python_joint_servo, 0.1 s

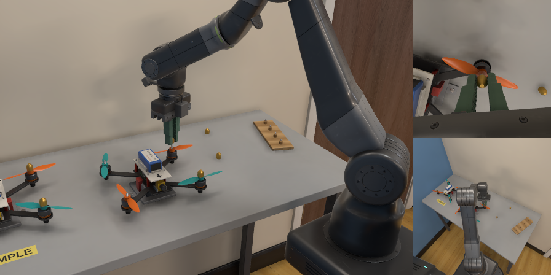R joints -31 40 81 0 60 -171, 542 213 90, 0 0 -100, 37 -93 0, 14. Torso joints 417. Camera -379 734 624, 74 -51 -45, -56 -83 3
arm.servo_j([-0.539, 0.694, 1.407, 0.006, 1.042, -2.985])
arm.gripper.move(0.014)
torso.move(0.417)

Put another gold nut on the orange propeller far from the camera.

arm.servo_j([-0.539, 0.698, 1.414, 0.006, 1.031, -2.985])
arm.gripper.move(0.009)
